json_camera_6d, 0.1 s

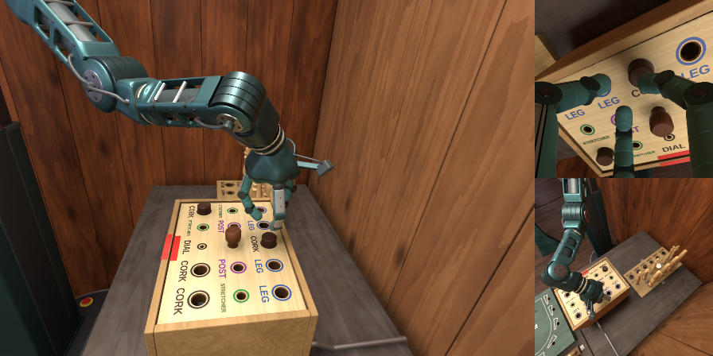R 6 75 538, -2 87 49, -71 33 -62, 31, tips 0 -23 152, 21 12 152, -21 12 152. Base. Camera 557, 8 -90 -44
{"arm": {"position": [0.006, 0.075, 0.538], "rotation": [0.701, 0.360, -0.616, -0.713, 0.329, -0.619], "gripper": 0.031, "thumb": [0.000, -0.023, 0.152], "index": [0.021, 0.012, 0.152], "middle": [-0.021, 0.012, 0.152]}, "base": [0.000, 0.000, 0.000]}

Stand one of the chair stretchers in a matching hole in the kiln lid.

{"arm": {"position": [0.002, 0.047, 0.579], "rotation": [0.688, 0.367, -0.626, -0.725, 0.307, -0.617], "gripper": 0.018, "thumb": [0.000, -0.019, 0.151], "index": [0.015, 0.009, 0.150], "middle": [-0.016, 0.010, 0.150]}, "base": [0.000, 0.000, 0.000]}
